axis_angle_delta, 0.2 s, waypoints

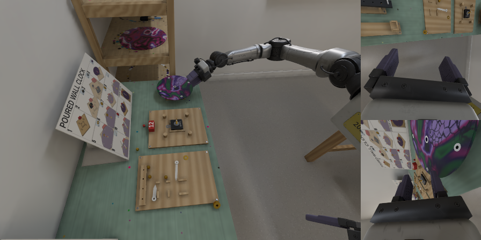R 533 -540 97, 85 26 -46, -42 -21 -88, 43. L 467 190 274, 43 -40 -81, -35 -90 25, 94. Base. Camera 719 145 659, -11 -61 -79, -98 18 1

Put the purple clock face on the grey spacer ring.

right position: -2.6 -3.9 -0.6; rotation: 0.47 -0.88 -0.12 12.7
left position: 0.0 0.1 0.0; rotation: 0.97 0.24 0.07 0.1
base: 0.0 0.0 0.0
